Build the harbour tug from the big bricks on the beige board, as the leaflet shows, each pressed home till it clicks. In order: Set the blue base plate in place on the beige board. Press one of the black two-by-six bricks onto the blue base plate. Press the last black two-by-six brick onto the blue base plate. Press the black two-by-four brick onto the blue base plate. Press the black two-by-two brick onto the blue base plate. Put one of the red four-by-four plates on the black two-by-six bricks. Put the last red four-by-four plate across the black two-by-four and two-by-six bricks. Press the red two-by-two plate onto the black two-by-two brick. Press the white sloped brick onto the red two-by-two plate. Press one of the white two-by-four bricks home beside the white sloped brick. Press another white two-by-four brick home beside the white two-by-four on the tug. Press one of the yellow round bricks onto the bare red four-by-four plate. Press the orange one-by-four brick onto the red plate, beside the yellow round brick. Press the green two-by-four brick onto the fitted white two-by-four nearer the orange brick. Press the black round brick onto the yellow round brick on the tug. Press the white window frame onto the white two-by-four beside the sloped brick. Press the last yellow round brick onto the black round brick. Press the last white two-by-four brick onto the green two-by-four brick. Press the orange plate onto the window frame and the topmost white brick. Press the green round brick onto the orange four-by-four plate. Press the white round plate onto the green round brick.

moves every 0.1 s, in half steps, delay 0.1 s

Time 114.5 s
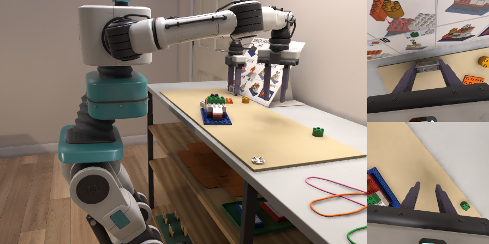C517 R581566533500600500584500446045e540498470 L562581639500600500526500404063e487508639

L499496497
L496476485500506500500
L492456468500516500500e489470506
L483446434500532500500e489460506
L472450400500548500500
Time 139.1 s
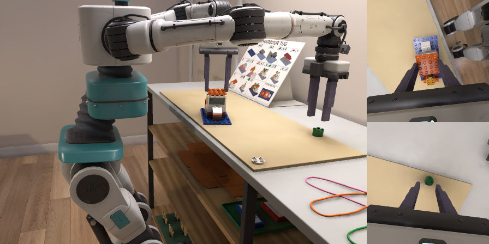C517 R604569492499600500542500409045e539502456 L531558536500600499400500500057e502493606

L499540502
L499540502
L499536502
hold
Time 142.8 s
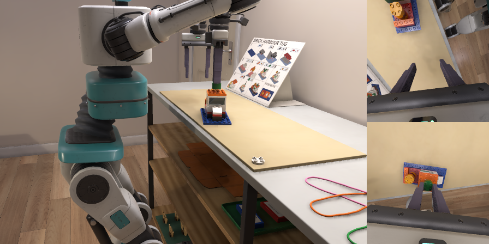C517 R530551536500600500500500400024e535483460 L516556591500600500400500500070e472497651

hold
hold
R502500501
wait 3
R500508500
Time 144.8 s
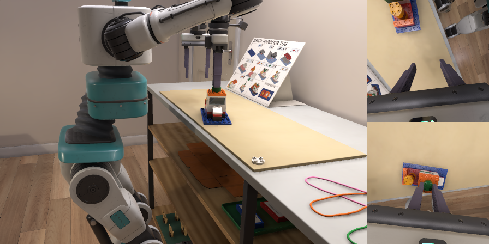C517 R531554536501600500501500400024e535484461 L516556591500600500400500500070e472497651

hold
hold
hold
R501498498
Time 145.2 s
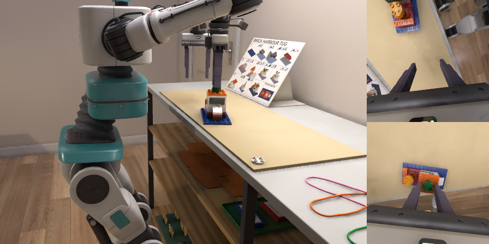C517 R531554536500600499501499400037e535484461 L516556591500600500400500499070e472497651

R503482488500506500500e493486486
R506468472500514500508e487480470
R511478435500530500500e481492433
R518498399500546500500e472508398
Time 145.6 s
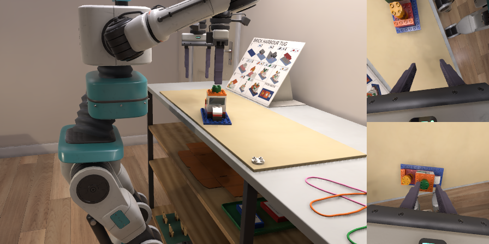C517 R531550533500600500496500400045e534482458 L516556591500600500400500500070e472497651

R521512383500554500500e465520386
R522518381500556500500e457528389
R523522383498556499500e449534392
R521524383497556501500e442538403
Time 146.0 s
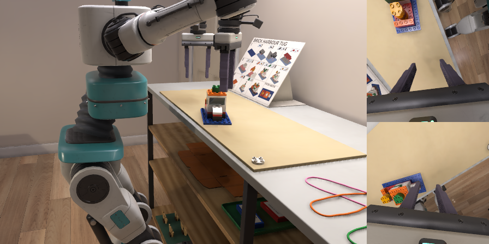C517 R536552509500600500458501409045e526486434 L516556591500600500400500500070e472497651

R521526383497556501500
R521526383498556499500
R523526383498556499500
R523528383497554501500
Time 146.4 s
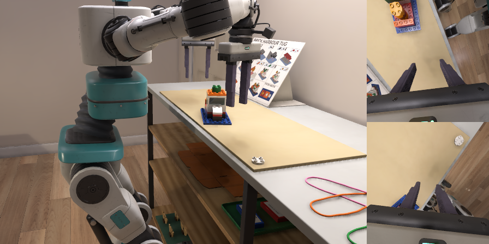C517 R541558480500600500421500439045e512496413 L516556591500600500400500500070e472497651

R523532383497554501500
R523532383498554499500
R520530389498552499500
R518530399498548499500
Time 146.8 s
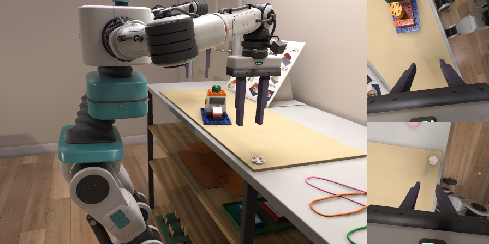C517 R545565454500600501403500477045e496508402 L516556591500600500400500500070e472497651

R517526422498536499500
R512520448498522499500
R507510475498512499500
R503504493
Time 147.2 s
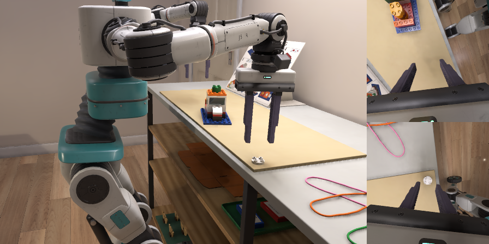C517 R548570439500600501400500501045e487513398 L516556591500600500400500499070e472497651

hold
hold
R499518502500496500500
R499538502
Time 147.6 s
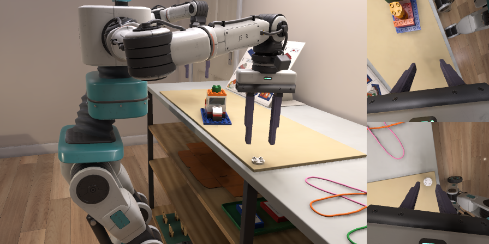C517 R548571439500600500400500501045e486513398 L516556591500600500400500500070e472497651

R500542500500498500500
R501538498
R500528500
R500520500500500500468
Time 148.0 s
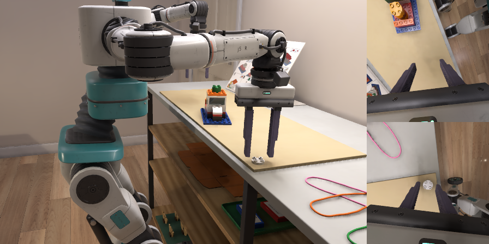C517 R548580439499600500400499500045e486514398 L516556591500600500400500500070e472497651

R500510500
hold
hold
hold
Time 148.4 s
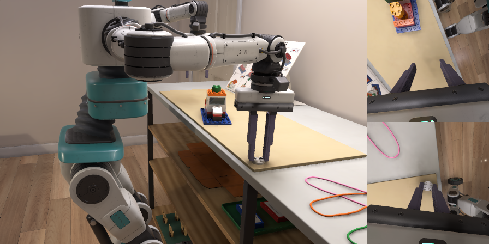C517 R548581439500600500400500500025e486514398 L516556591500600500400500500070e472497651

hold
R499496502
R498472510500496500500
R496446524500488500500
R490430559500472500500
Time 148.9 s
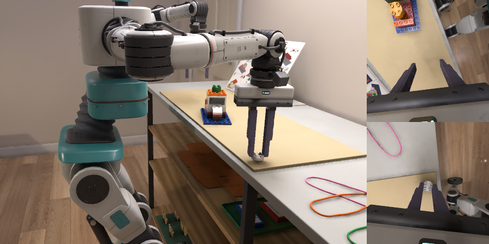C517 R548577441500600500400500497024e486514398 L516556591500600500400500500070e472497651

R483428593500456500500
R479436613499448502500e567454531
R478444621499444502500e576444540
R479452624502442501500e576438551
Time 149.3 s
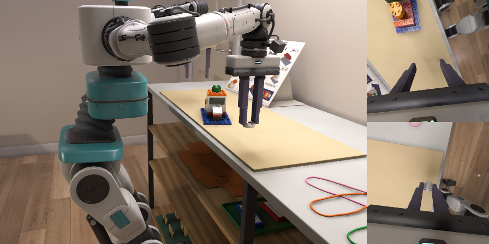C517 R545564458500600499405500469024e497507402 L516556591500600500400500499070e472497651

R478460626502442501500e578440562
R477464627502442501500e576438575
R477470632502440501500e573440587
R477472632504440502500
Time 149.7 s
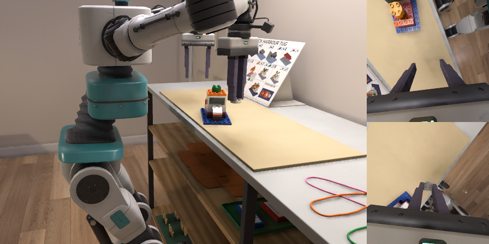C517 R539553489500600498432499427024e514493416 L516556591500600500400500500070e472497651

R477474632504440502500
R478478635502438501500
R477484632502440501500e546470620
R480494616504448502500e530480605
